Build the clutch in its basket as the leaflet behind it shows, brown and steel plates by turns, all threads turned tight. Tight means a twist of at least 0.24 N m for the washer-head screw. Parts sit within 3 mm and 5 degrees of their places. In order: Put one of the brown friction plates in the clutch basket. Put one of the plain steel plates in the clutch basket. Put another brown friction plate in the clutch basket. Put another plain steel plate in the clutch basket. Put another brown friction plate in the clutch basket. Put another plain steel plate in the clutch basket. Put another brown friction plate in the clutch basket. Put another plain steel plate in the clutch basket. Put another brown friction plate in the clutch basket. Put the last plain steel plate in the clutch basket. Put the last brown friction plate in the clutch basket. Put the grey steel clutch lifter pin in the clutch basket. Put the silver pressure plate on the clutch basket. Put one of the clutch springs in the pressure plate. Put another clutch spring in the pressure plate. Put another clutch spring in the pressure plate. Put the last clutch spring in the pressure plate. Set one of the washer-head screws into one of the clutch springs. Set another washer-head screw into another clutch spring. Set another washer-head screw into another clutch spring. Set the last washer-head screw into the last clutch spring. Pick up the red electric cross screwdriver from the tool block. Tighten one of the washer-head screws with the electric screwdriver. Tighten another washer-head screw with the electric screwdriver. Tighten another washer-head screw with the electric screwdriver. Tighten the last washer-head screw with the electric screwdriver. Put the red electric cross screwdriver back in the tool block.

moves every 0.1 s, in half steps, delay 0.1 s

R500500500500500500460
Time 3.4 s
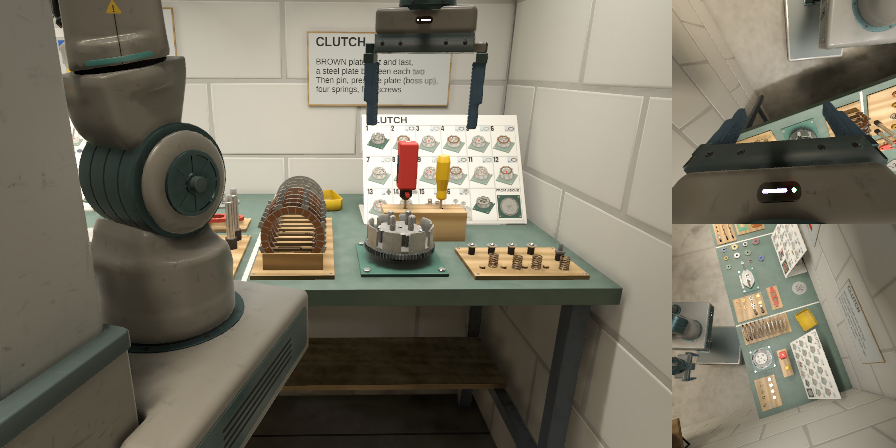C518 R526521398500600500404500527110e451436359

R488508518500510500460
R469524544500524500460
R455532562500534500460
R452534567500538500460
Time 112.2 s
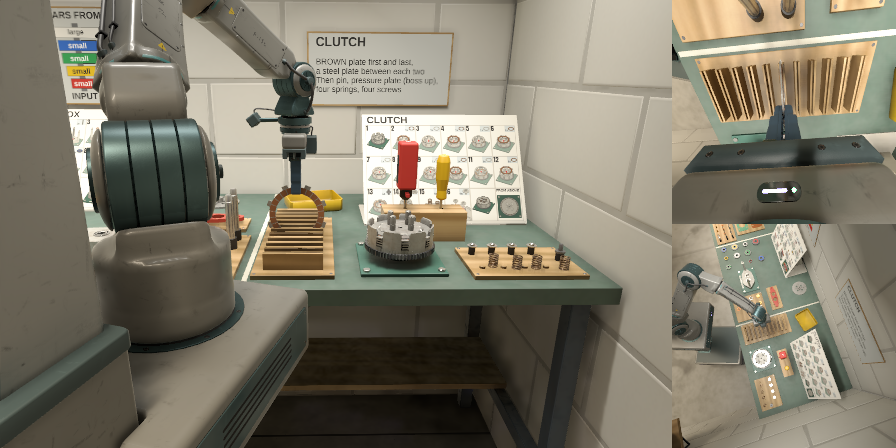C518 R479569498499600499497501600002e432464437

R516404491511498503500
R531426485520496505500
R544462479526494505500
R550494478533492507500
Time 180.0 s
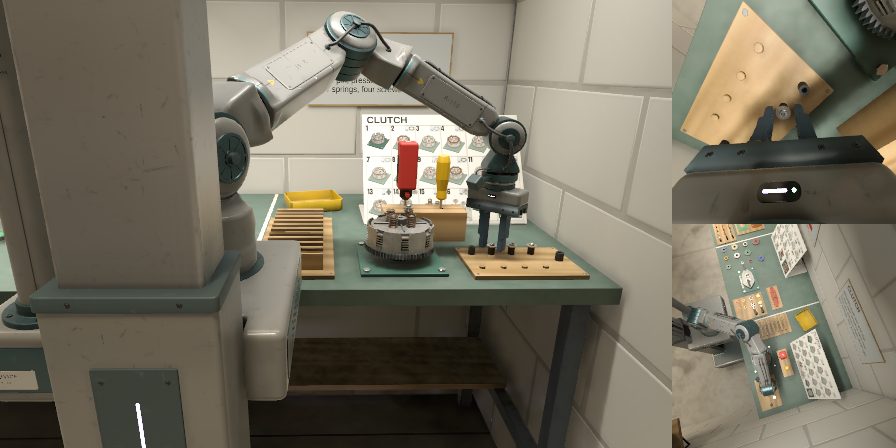C518 R582594482500600500427500569019e504494480

hold
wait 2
R500464500
R494432500
R466422499
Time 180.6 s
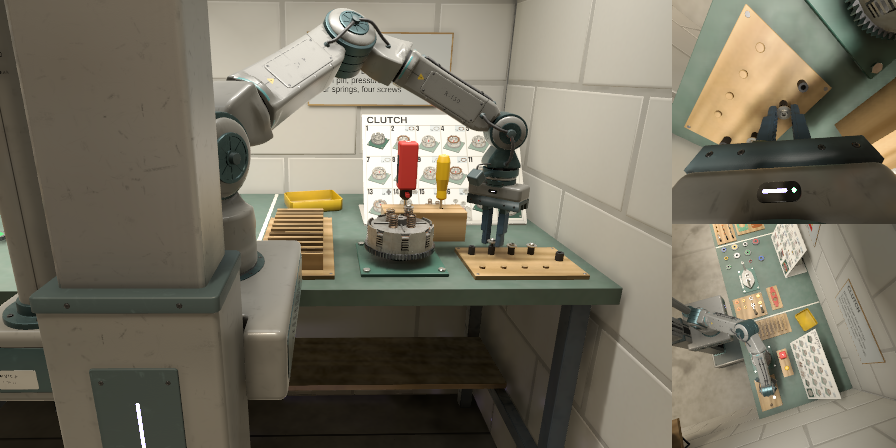C518 R582587482500600500427500569019e502490479

R440434500e437442503
R425440500
R421442501
R421446499
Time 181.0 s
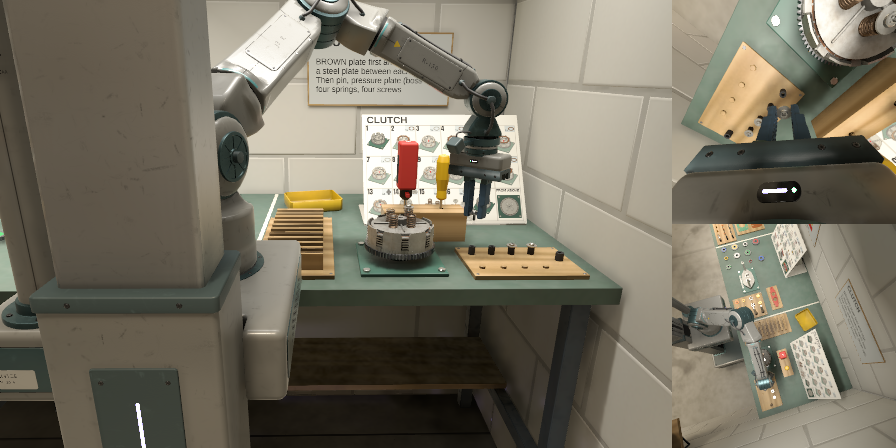C518 R567574482500600500427500569019e487476479

R419452500
R413462500e423452486
R409474501e421458485
R405488502e424462482
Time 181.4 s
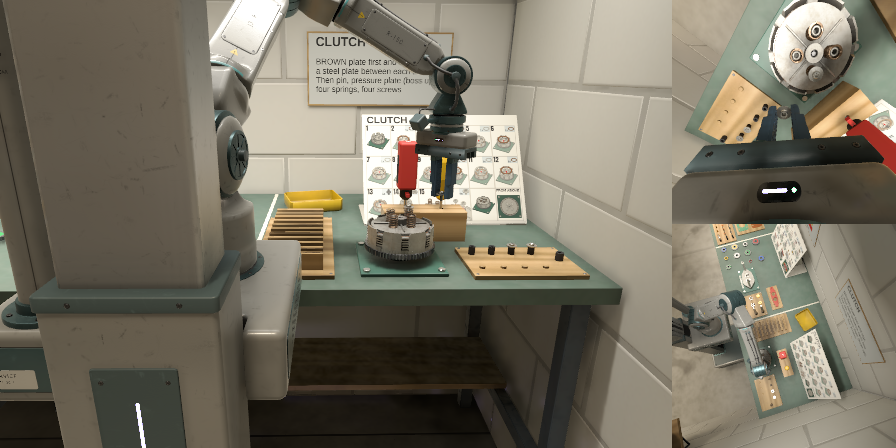C518 R549565482500600500427500569019e470465475

R407498501e430466480
R413510500e439474482
R425518500e451484487
R456512500501500502500e473492493
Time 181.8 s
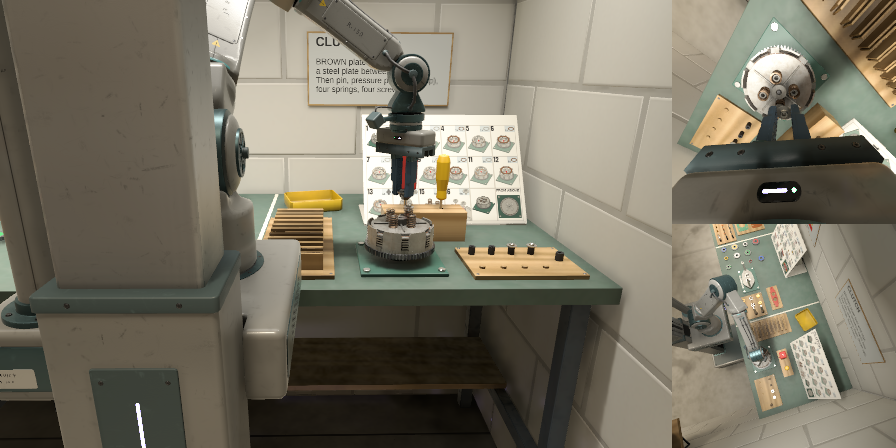C518 R530567482501600500427500569019e457459471

R486504502
hold
hold
R500508500
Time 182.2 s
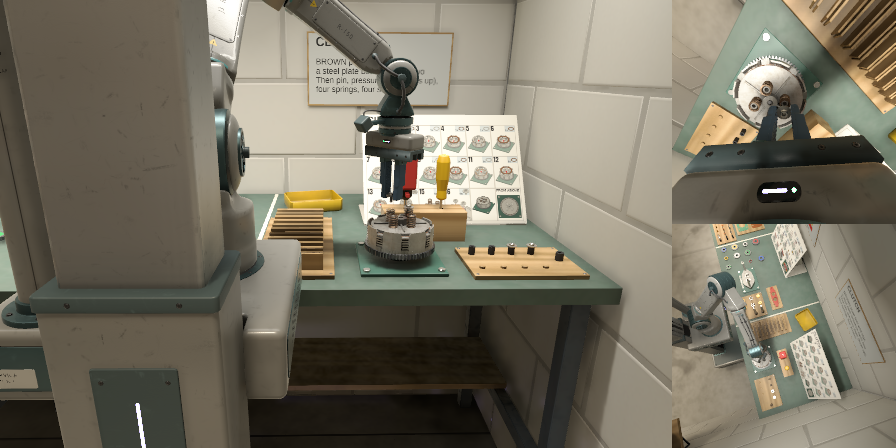C518 R529567482500600500427500569019e456459471

R500516500
R501518502
R501518502
R501516502
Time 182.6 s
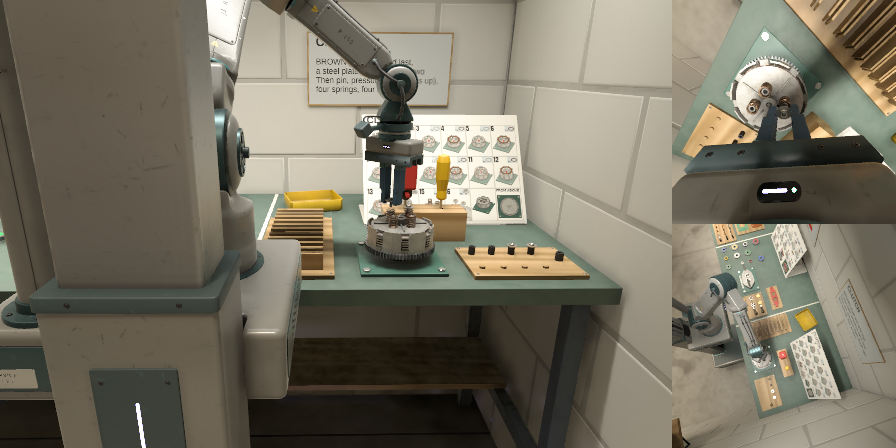C518 R529571483500600500427500569019e457460472

R501516502
R500514500
R500514500
R500510500
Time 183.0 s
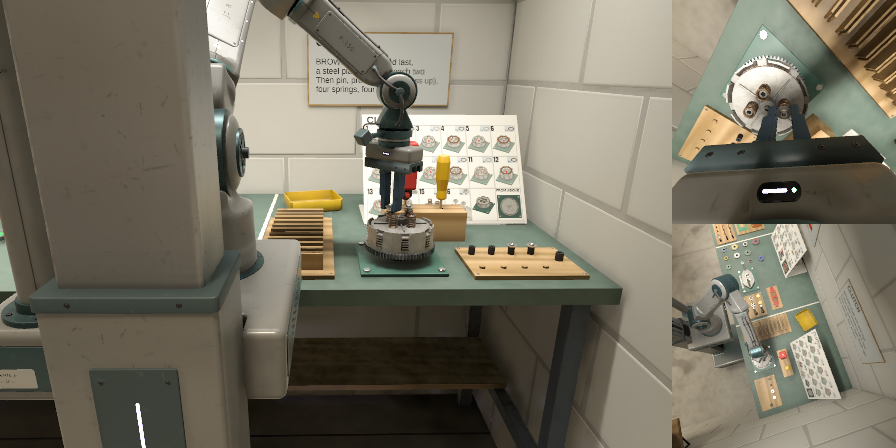C518 R529574483500600500427500569019e458461473

hold
hold
R500506500500498500510
R500506500500498500508
hold
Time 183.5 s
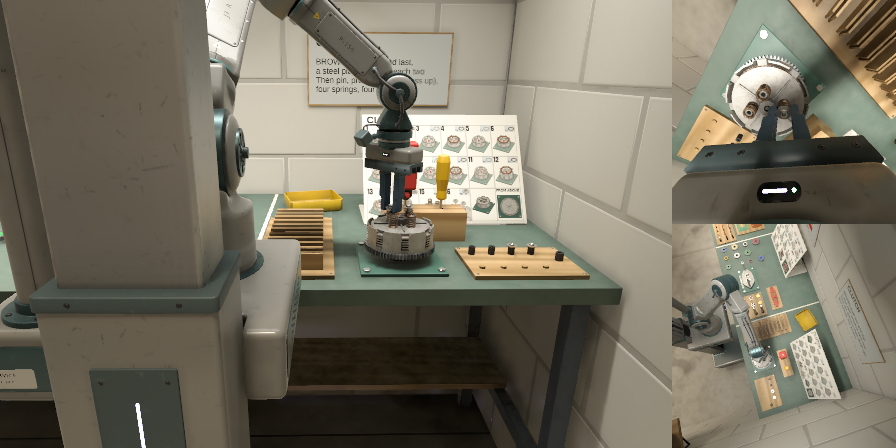C518 R529574483500600500427500568028e459462473

hold
hold
hold
R500476500
R506458498
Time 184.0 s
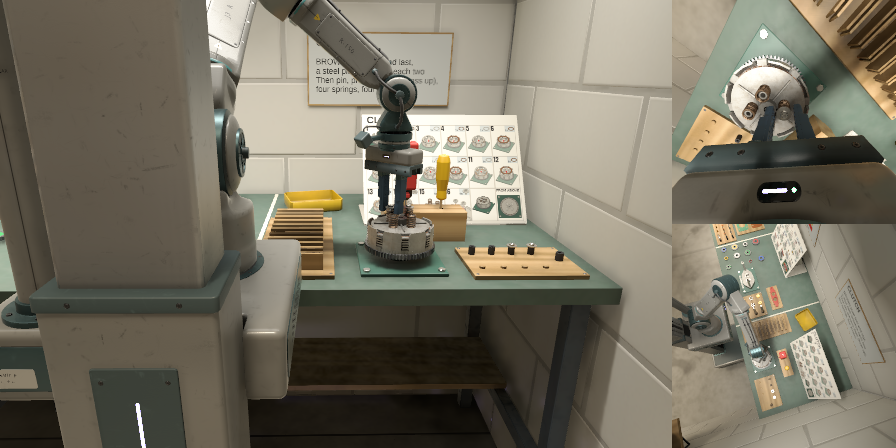C518 R529574483500600500427500568027e458461473

R541472499500502500503e520506505
R583500500e558534527
R606516499498500501500
R605516497
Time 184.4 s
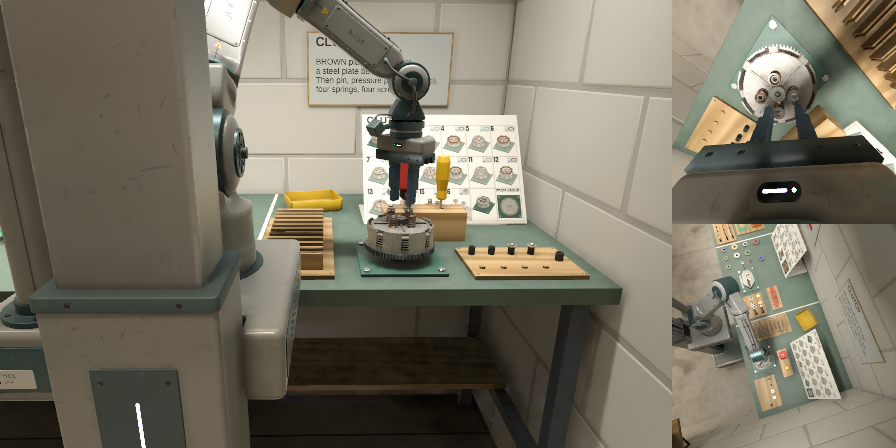C518 R540570483500600500427500569030e468466476

R603518498
R604526500e583552516
R599528499e580558513
R598532500e581560506
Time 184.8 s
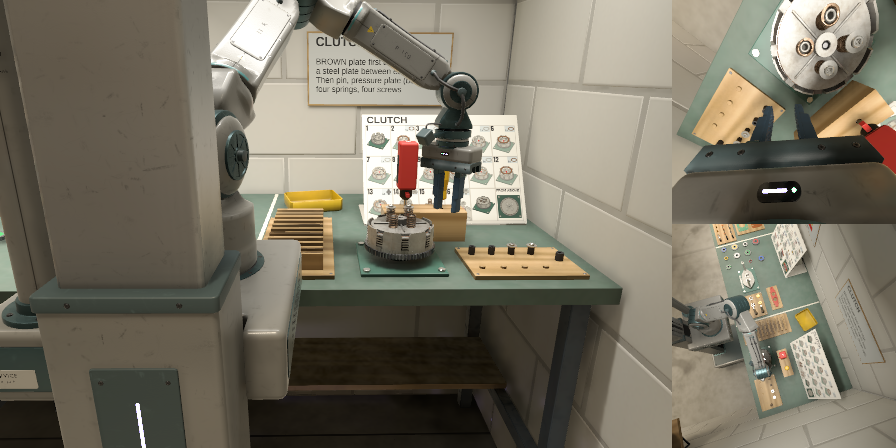C518 R562575482499600499427500568030e486477479

R598538500e583562500
R597540498501500498500e581564494
R595542498
R589538498
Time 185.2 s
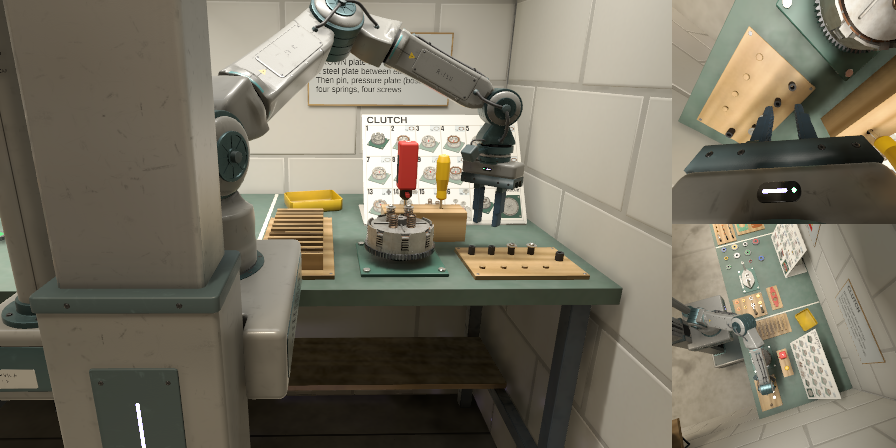C518 R583583482499600500427500568030e504491478

R556524499
R519508501
hold
hold
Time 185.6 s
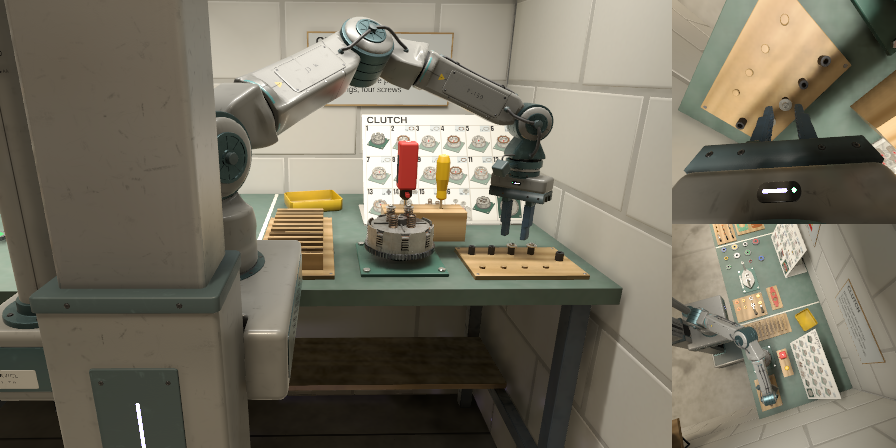C518 R593588482500600500427499568030e510496476

hold
hold
hold
R500498500
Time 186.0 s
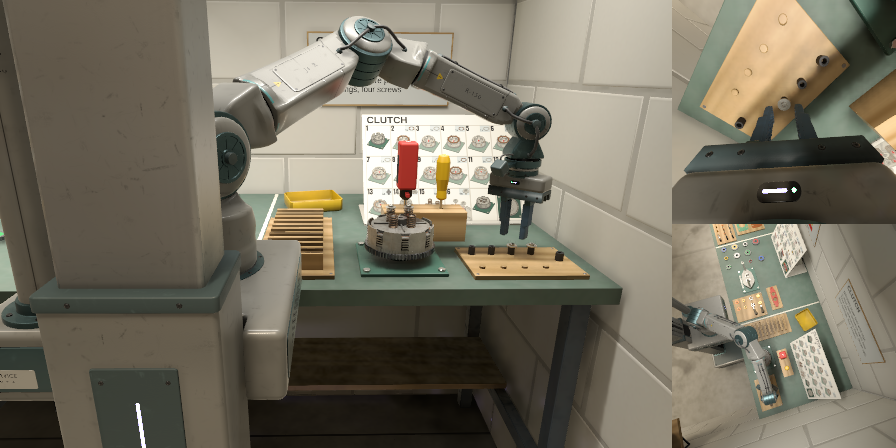C518 R593588482500600500427500568030e510496476

hold
hold
hold
R501514502
R501528502
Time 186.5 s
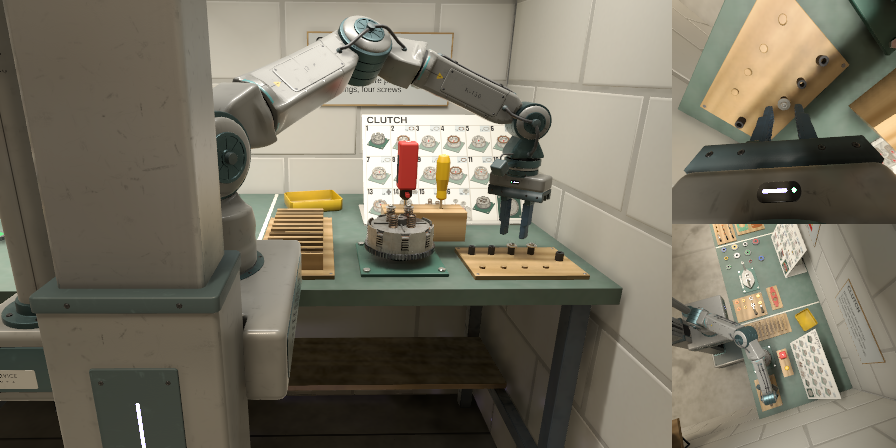C518 R593587482500600501427500568030e510496476

R500534500
R500530500
R500518500
hold
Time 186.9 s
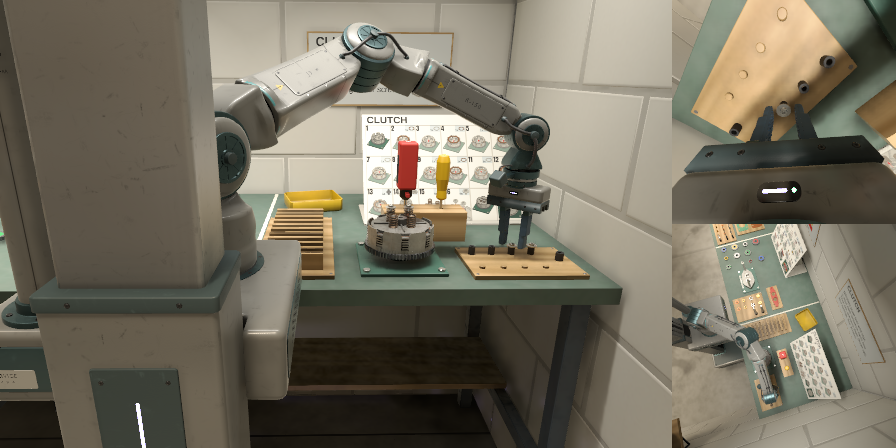C518 R593594482500600500427500568030e512500477

hold
hold
R500500500498500501470
hold
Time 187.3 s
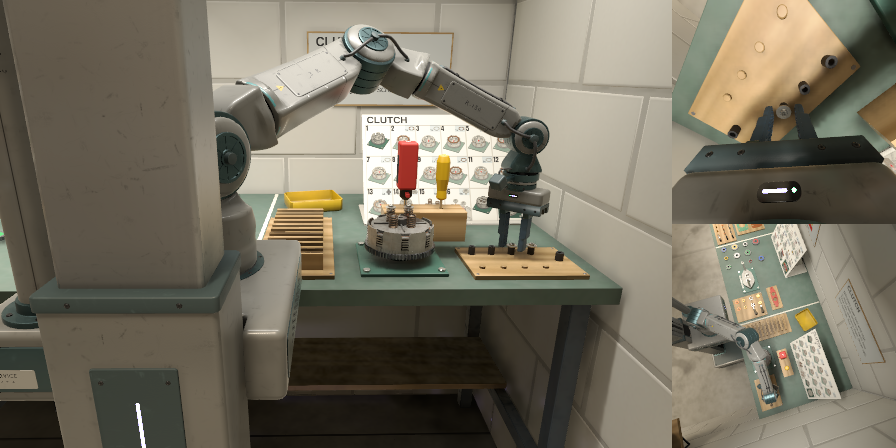C518 R593594482500600500427500568021e512500477

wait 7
R500502500
hold
hold
R499466498
R493434498e481464499
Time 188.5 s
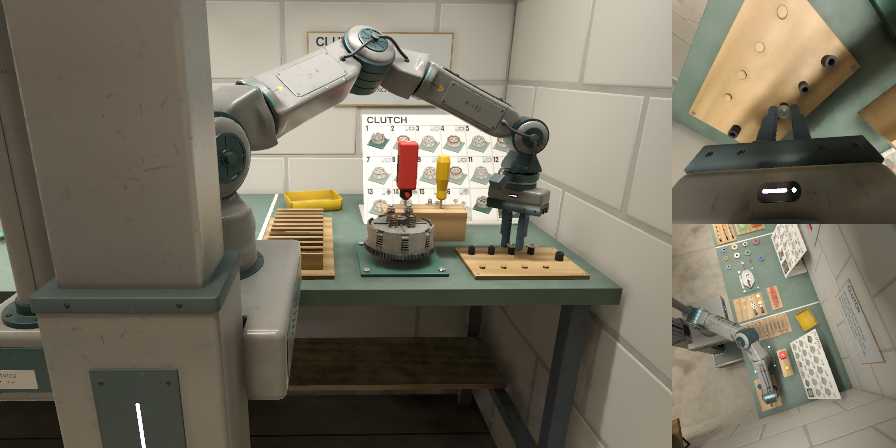C518 R593592482500600500427500568019e511499477

R465428493e458446506
R433448492e437436512
R418454490500500500500e427430508
R416456488e426432504
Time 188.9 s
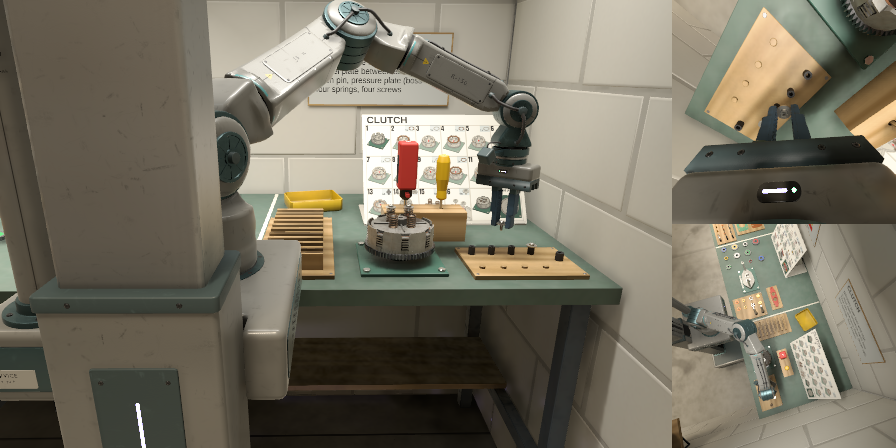C518 R579578480501600500427500568019e499485478

R415458486e427436498
R413462487e426440494
R411468486e426444489
R411472486e425446486
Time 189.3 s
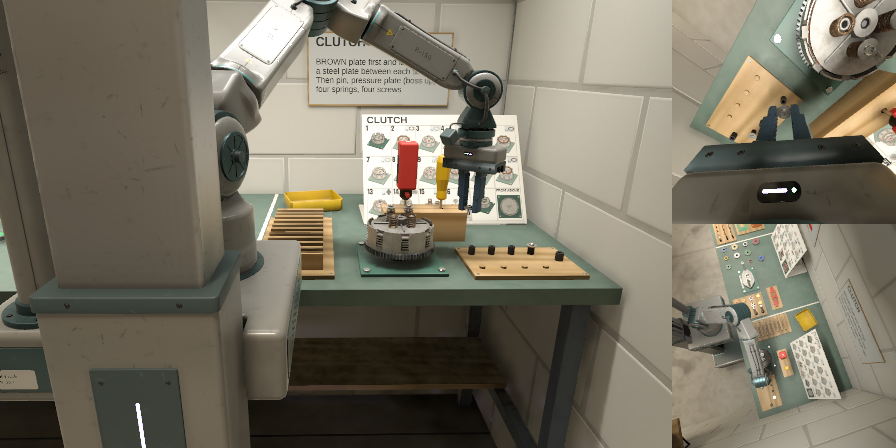C518 R563571478501600500427501568019e483472477

R409478486501500502500e427450483
R409482488
R416492488
R428502489
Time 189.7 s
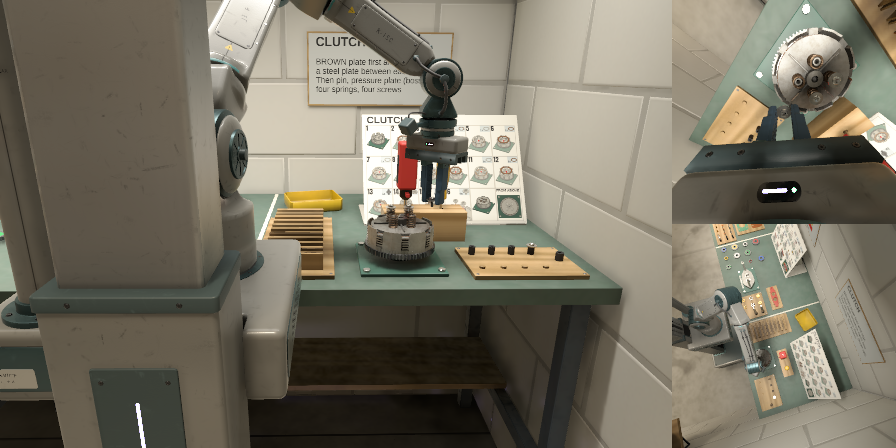C518 R544567475500600500427500568019e468461472

R457504493
hold
hold
hold
